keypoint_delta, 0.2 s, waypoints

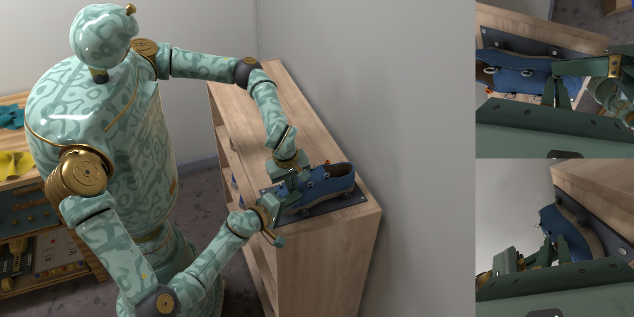R 82 936 773, 76 22 61, -23 97 -6, 12. L 76 929 807, 14 99 4, -95 15 -28, 5. Base. Camera 1016, -6 70 71, 100 9 0

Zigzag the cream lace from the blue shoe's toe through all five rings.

R500500499497511501502489502 L499500499492501499512498506 B500500500
